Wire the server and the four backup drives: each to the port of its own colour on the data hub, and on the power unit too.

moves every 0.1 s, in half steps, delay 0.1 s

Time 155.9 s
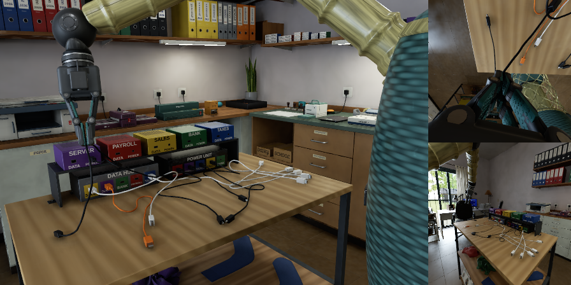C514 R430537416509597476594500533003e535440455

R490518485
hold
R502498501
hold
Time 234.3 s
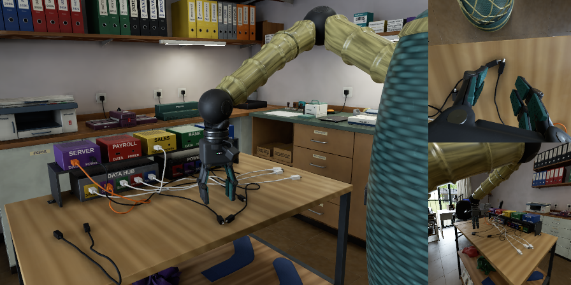C514 R499583451500600500403500474058e584472517

hold
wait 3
R498514508500498500469
R495530518498496499500
R494538519
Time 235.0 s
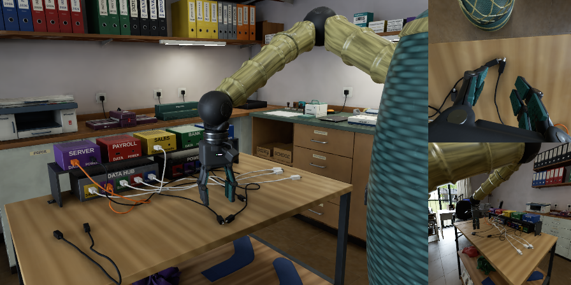C514 R499585452500600500404500473052e584473517

R493536517500498500500
R495532509e492522507
R499528502
R502524497
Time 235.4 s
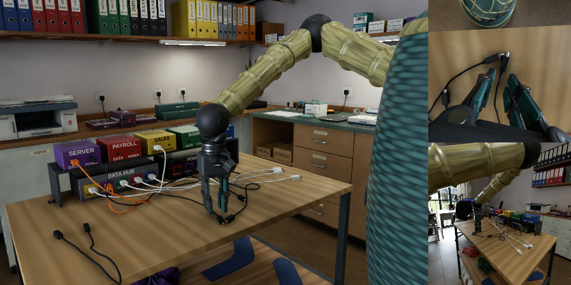C514 R498593455500600499404500472027e582477519

R504520489
R505512478
R506504476
R504500484
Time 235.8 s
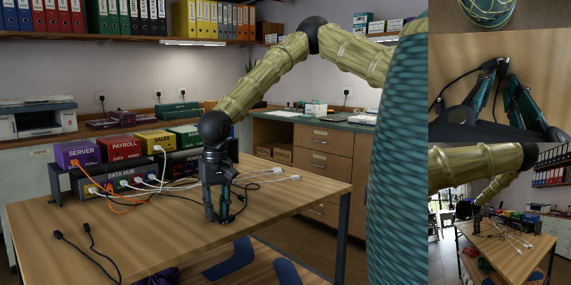C514 R499596453500600500404500472027e580479519

hold
hold
R500500500498500499473
hold
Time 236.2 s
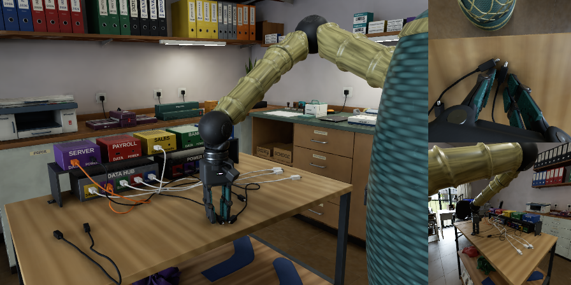C514 R499596451500600499404500472027e579478518

hold
hold
hold
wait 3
R498480499
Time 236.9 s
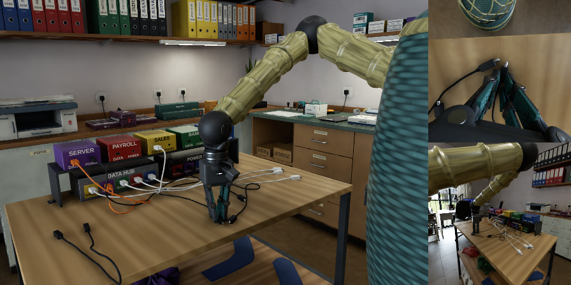C514 R499596451501600499404500472012e579479518

R495458502500506500500e515480497
R485448510500526500500e518478496
R472448521502548501500e513474493
R463454530501562498500e503474490
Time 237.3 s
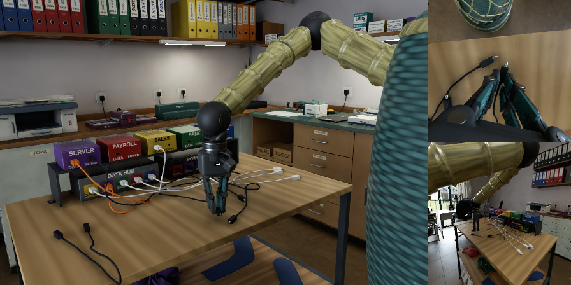C514 R497589452500600499402500481012e582475518

R457462531501570498500e496474486
R455466532502572501500e493474484
R456466533502574501500e491474483
R456464533500574500500e489472482
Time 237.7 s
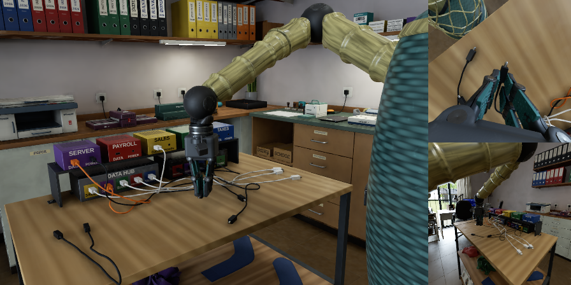C514 R488580459500600499405500532012e581470515

R456468533500572500500e486474481
R455474532502572501500e482474479
R456482533503574499500e478480478
R456490533501574498500e475482479
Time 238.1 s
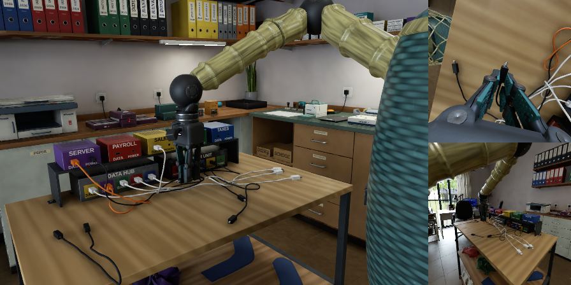C514 R479573467499600499437500578012e579464511

R456492533500572500500e472484480
R456490533502572501500e473482478
R457486531502574501500e472482475
R456478530502574501500e473480474
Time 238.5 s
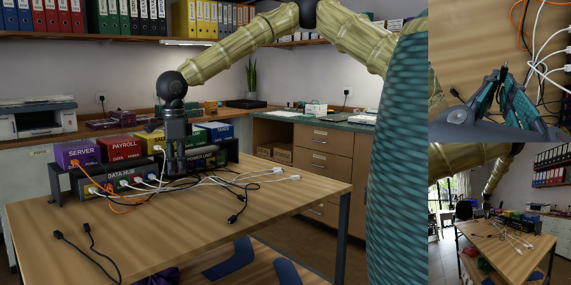C514 R469571475500600499489500599012e573460506

R456472533502574501500e474478472
R456468533500572500500e474478469
R456466533500572500500e472478468
R454468534502570501500e470484472
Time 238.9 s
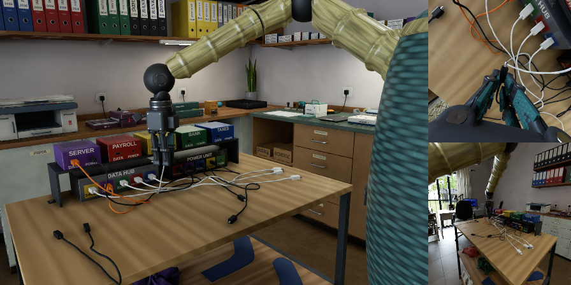C514 R460565482500600500544500590012e567456500

R454474536503562499500
R454490541500542500500
R453506543500522500500
R457516540e466532499
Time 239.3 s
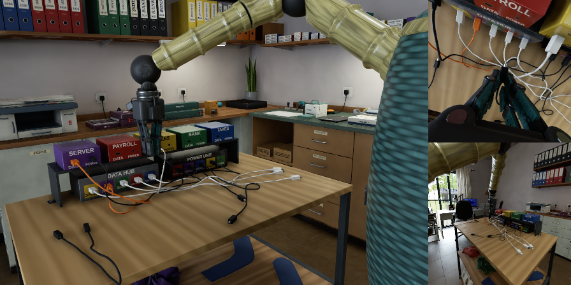C514 R449560490500600500579500562012e560454495

R462518536502502501500e470534504
R466516532
R471512527
R483508514
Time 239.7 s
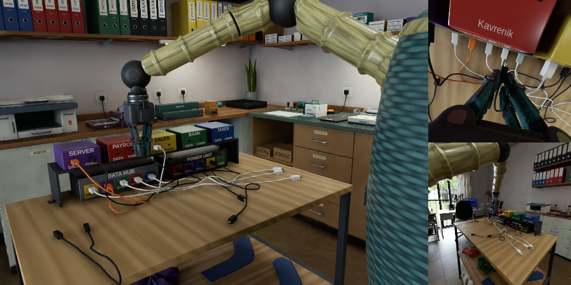C514 R441563499500600500581500558012e552461495

R495502504
hold
hold
hold
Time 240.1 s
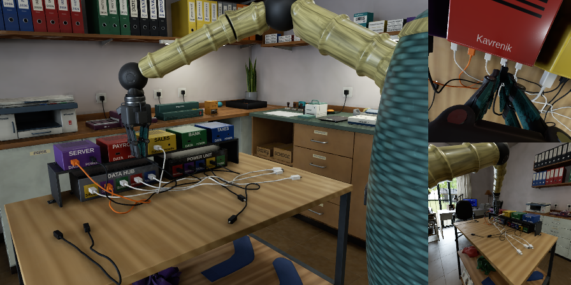C514 R439564501500600500581500558012e550463495

hold
hold
hold
R496498503
R493496508
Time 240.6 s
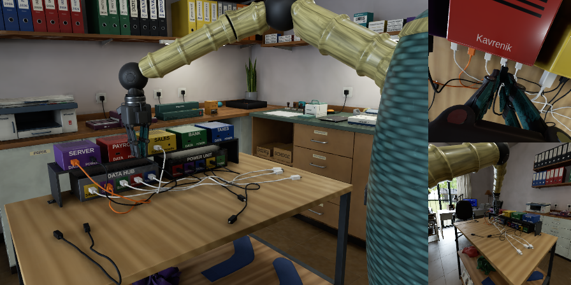C514 R438564501500600500581500558012e550463495

R493498508
R493500508
R493500508
R494498506
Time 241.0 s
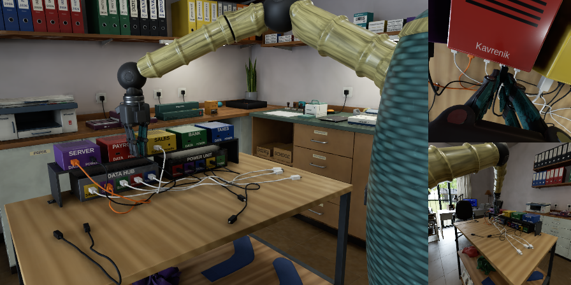C514 R437564502500600500581500558012e549464495

R494500506
R495500504
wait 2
R493500508
R489500512
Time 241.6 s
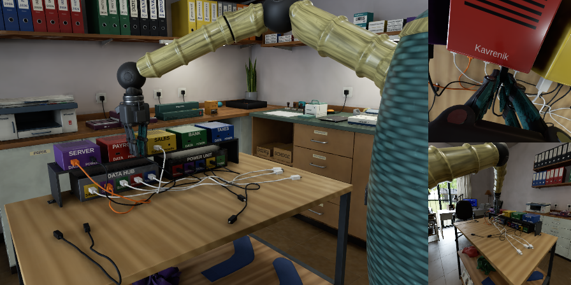C514 R437564503500600500581500558012e549464495

R487500516
R487500516
R490500513
hold
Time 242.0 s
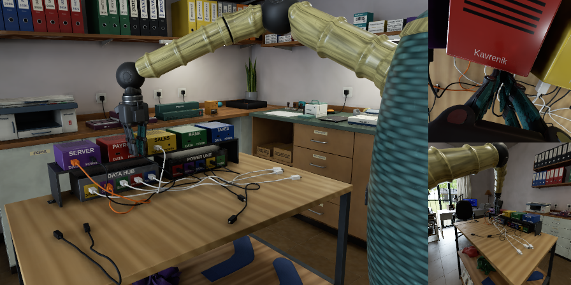C514 R436564504501600499581500558012e548465494

hold
R494500506
R497500501503498504520
hold
R500500500
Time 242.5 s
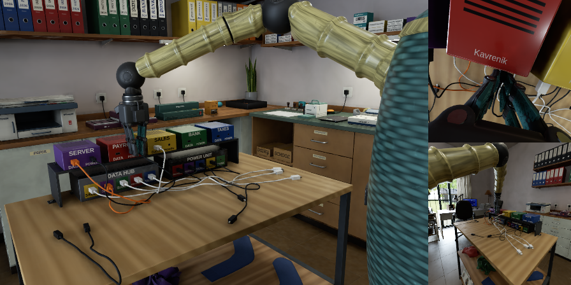C514 R436564504500600500581500558013e548465495

R501500498
R502494497500500500500e504502505
R509476489e512490502
R521460482500504500500e526470499
